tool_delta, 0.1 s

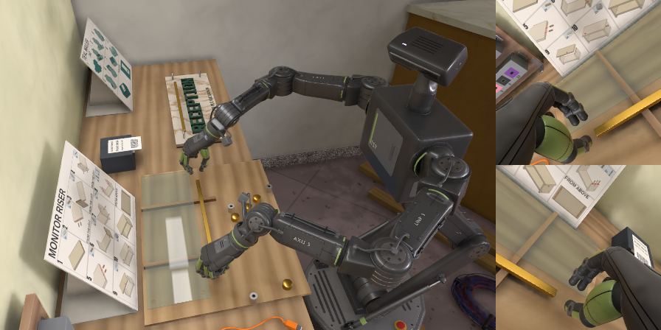R -162 917 1054, -4 100 -1, -98 -4 -21, 20, tips 15 29 125, 24 64 126, 7 65 126, -10 40 66, -22 39 59. L -71 916 648, -4 100 0, 97 3 22, 20, tips 15 -29 124, 24 -64 125, 7 -65 125, -10 -40 66, -22 -38 59. Base. Camera 984, 1 65 76, 100 -1 0

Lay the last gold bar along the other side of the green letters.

R504499501500500500499t500500500i500500500m500500500r500500500l500500500 L503500501501500500500t500500500i500500500m500500500r500500499l501500499 B500500500
